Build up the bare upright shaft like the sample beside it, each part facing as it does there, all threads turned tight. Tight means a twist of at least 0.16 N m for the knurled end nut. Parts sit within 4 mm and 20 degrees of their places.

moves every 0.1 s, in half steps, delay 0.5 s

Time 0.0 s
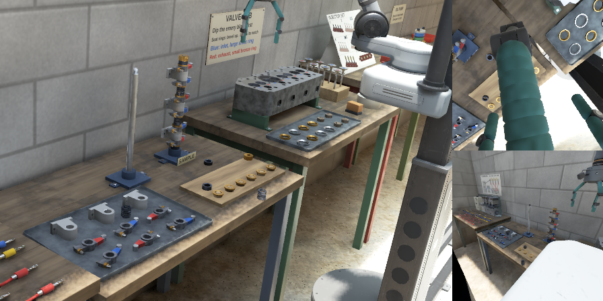C522 R537599755501600500557500582128e593510747

hold
B500502501
B500508502
B500517504
B500526506
B500534508
B500541510
B501547511
B501553513
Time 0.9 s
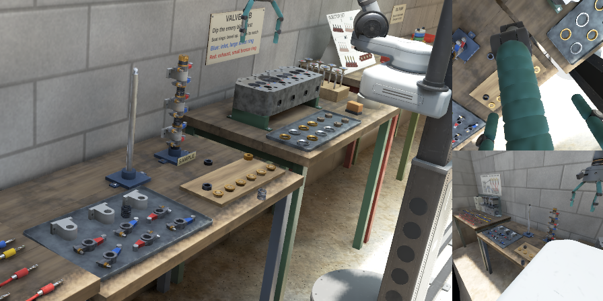C522 R535599752501600500557500582128e591510744

B501558514
B503563515
B504566516
B504568516
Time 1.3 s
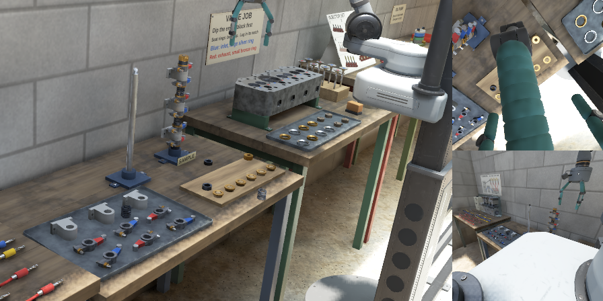C522 R526599737501600500555500584128e583510733

B505569516
B506569517
B507568517
B508567516
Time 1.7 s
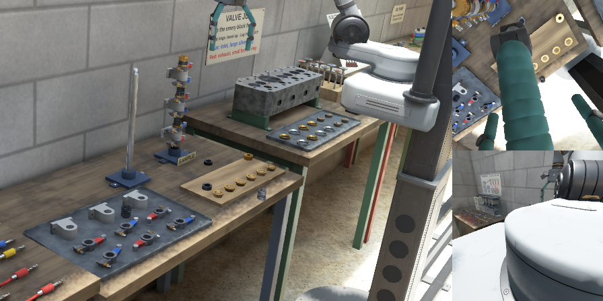C522 R509599709501600500551500586128e568510708

B508564515
B508560515
B509554514
B508549512
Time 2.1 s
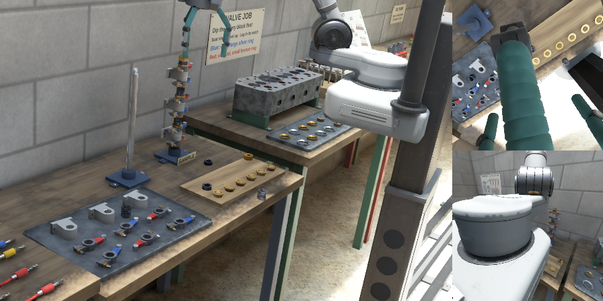C522 R490599676501600500547499588128e549510679

B507543510
B507536509
B505528507
B504520505
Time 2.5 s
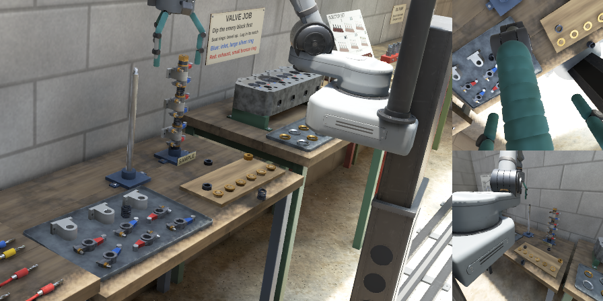C522 R473599647501600500542499591128e532510652

B503512503
hold
hold
R503502506500500500460 B500500500
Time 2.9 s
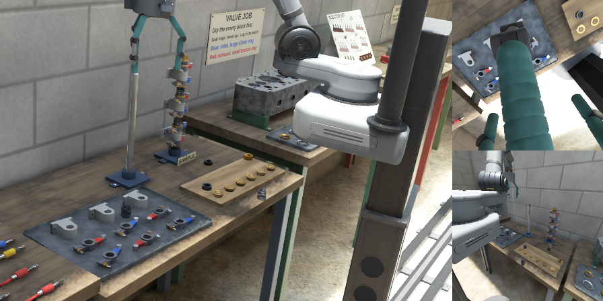C522 R462599627501600500540499592128e520510633

R512516523500498500460
R522532540500496500460
R532542560500494500460
R538548576500494500460
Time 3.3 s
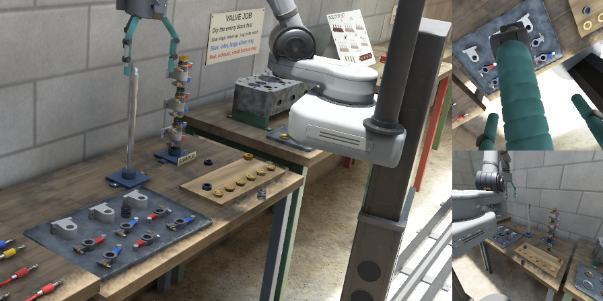C522 R460599623501600500539499592128e516510627

R540556581500494500460
R542558583500492500460
R542558583500492500461
R544558583500492502500
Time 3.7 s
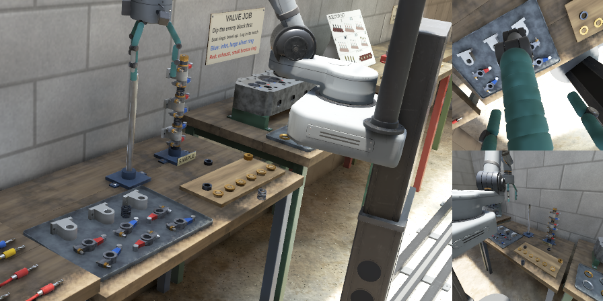C522 R463604629501600501537499593114e517510629

R543558585500494500500
R541558585500494500500
R542558583502492500500
R544558583502492500500
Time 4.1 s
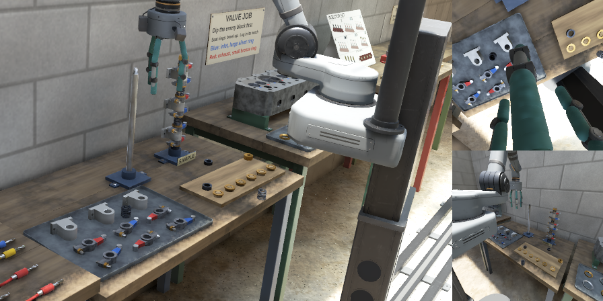C522 R472616647501600500532500595078e520510639

R544556583500494500500
R543558585500494500500
R541558585502494500500
R541558585502492502500
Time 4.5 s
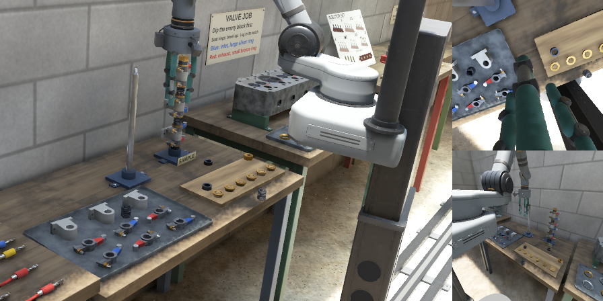C522 R481630665501600500526500596053e520513652

R542556583502492502500
R544558583502494500500
R543558585502494500500
R542558583500494500500
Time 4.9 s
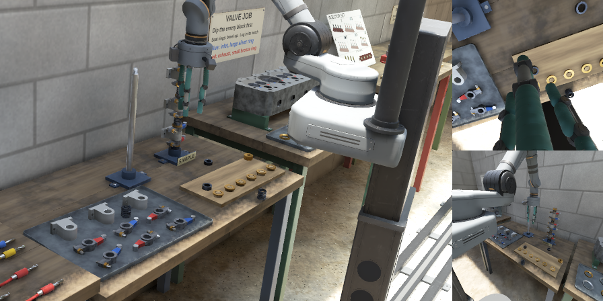C522 R492644686501600500521500598053e520521670

R540562581500494500500
R539570572502494500500
R529584553502494500500
R517592534502494500500
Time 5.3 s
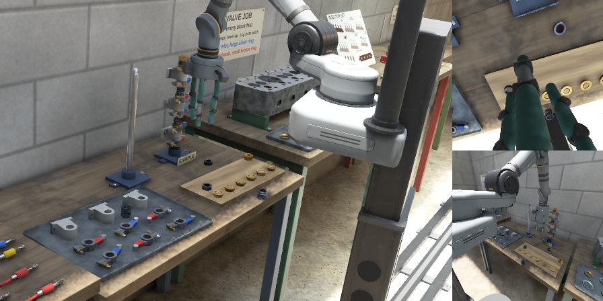C522 R500656702500600500516500599053e522528682

R506582517
R501562506502498502500
R498532500
hold
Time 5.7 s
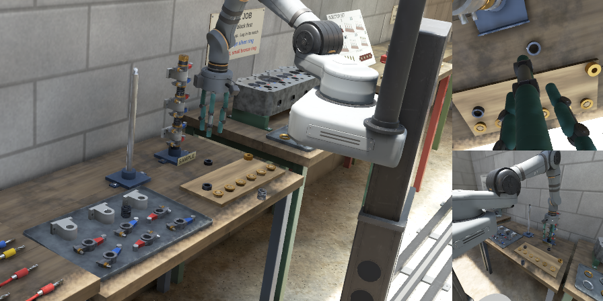C522 R510673719501600499510501599053e527546700

R498500500502500500500
hold
hold
R497524494
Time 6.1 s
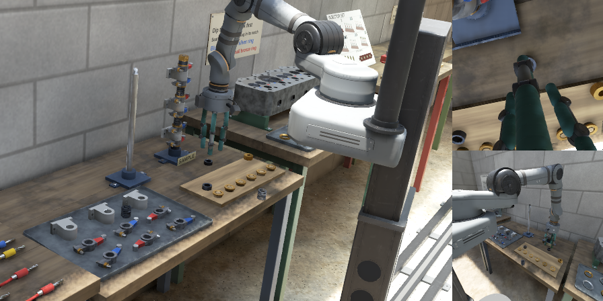C522 R511687722500600499508501600053e526559704

R493546489
R493552491
R496544496
R500524500
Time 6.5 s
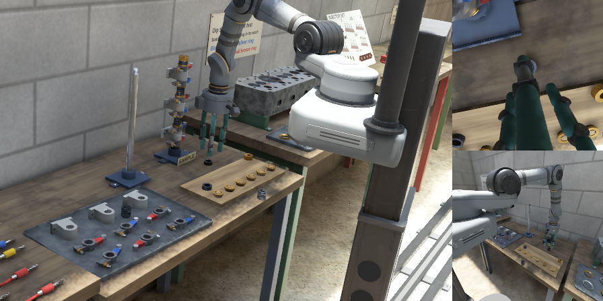C522 R510687722500600500508500600053e526559704

R502506500
R500500500
hold
R500500500500500500481
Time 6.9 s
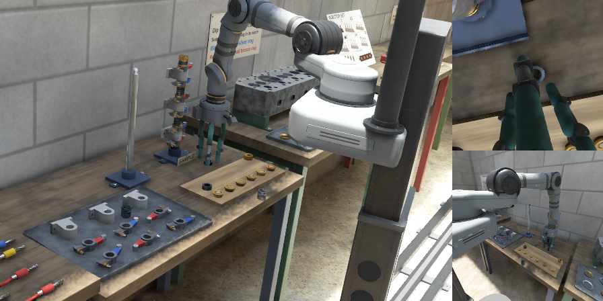C522 R509696720500600500508500600053e524566704

hold
hold
hold
hold
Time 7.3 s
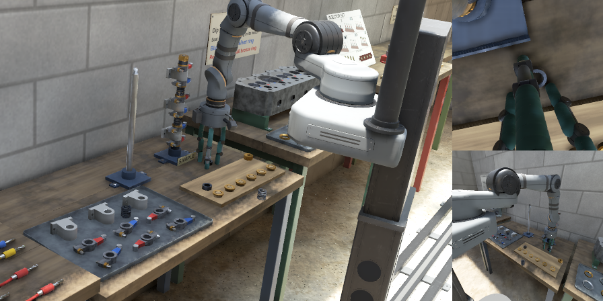C522 R509698720500600500508500600053e523569704

hold
R500496500
R498472500
R496446498
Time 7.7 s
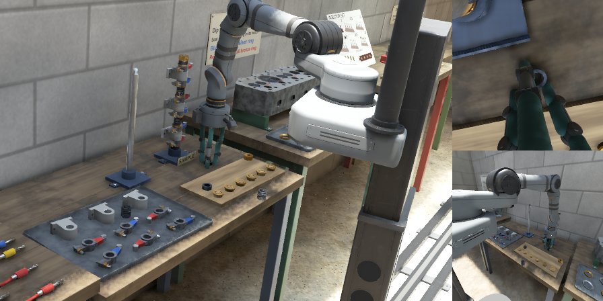C522 R509698720500600500508500600035e523569704

R483428486500502500500
R469422473500504500500
R456418463500506500500
R452416459498506498500
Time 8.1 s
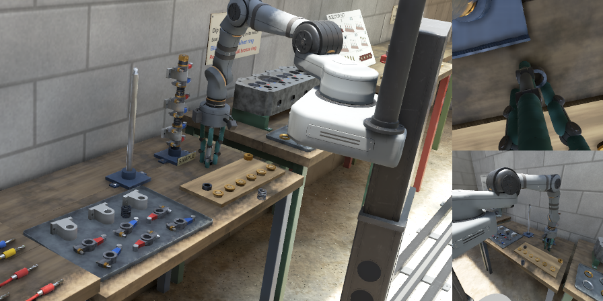C522 R509697720500600500508500600035e523568704

R450414457498506498500
R448412456498506500500
R448412456500506500500
R450414457500506500500
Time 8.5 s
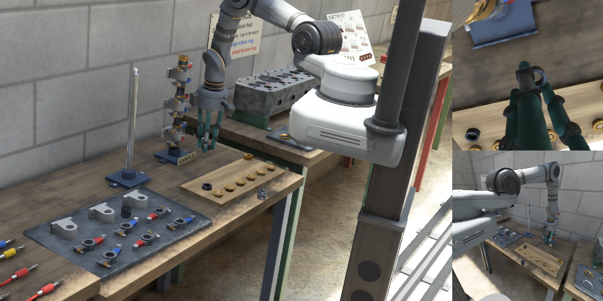C522 R503679715499600501511499599035e521551698

R448414456498506500500
R448412456498506500500
R448412458498506500500
R448412458498506498500
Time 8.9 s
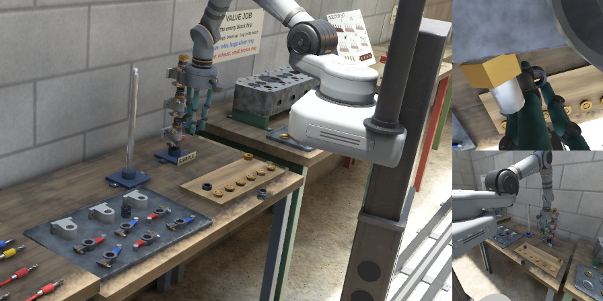C522 R494662707500600500515500599035e518539689

R448412458500508498500
R448414456500508500500
R448414456500506500500
R450412459500506500500
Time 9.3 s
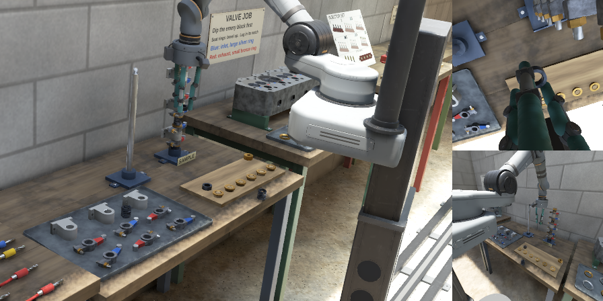C522 R483642698499600500520500598035e517527676

R448412458498506500500
R446414458498506500500
R436426457500506500500
R428440458500506500500
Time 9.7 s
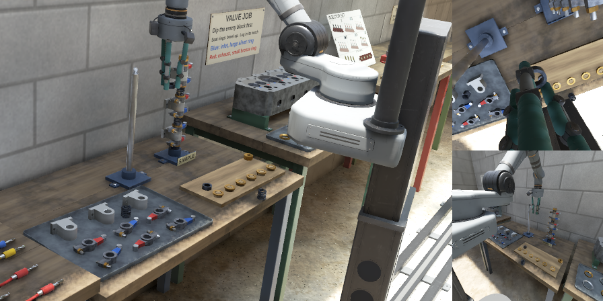C522 R470621687500600501526500597035e517519663

R431462465500506500500
R444482474
R469494489500502500500
hold
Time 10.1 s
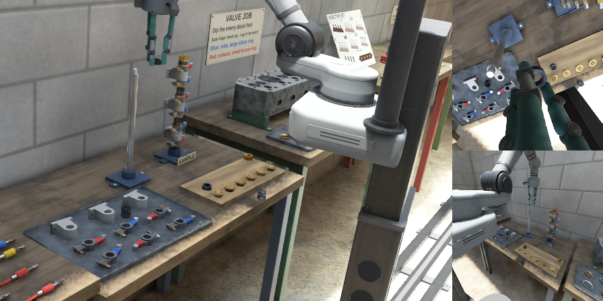C522 R459602678500600500530500595035e513519656

R500500502
hold
hold
R504522498
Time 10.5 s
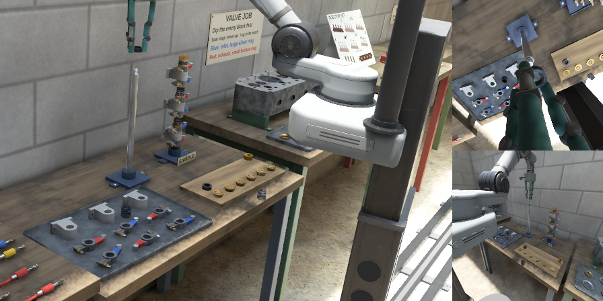C522 R447597672500600500533500594035e504524653

R508544497
R506552497
R502550498500500502500
R500544500
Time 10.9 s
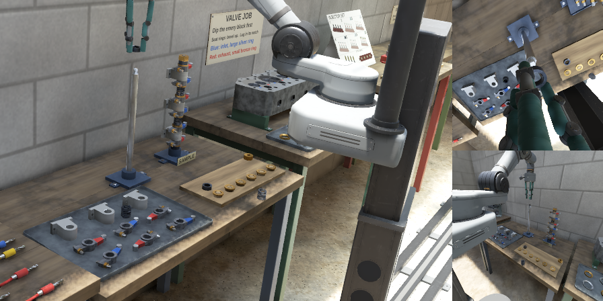C522 R447597672500600500533500594035e503526653

R500536500
R500526500
R500522500502500500500
R500528500504500498500
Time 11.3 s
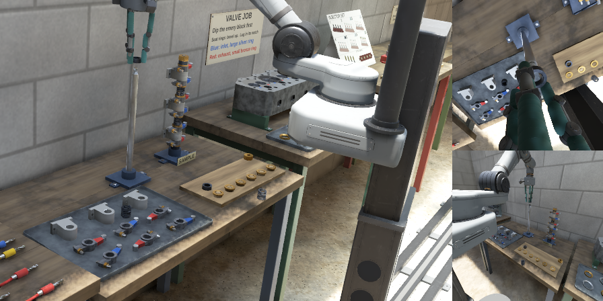C522 R448606672500600500533500594035e504525653

R500540498506500497500
R498552498515500495500
R498560498523500492500
R498564496525500491500e469530469
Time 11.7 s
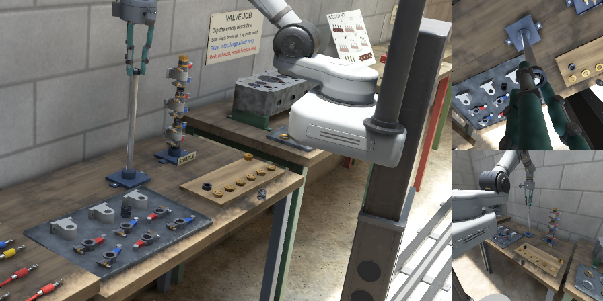C522 R448613672499600500533500594035e503526653

R498564496527500491500e465536466
R500564496527500491500
R498564496525500493500
R498566498519500494500
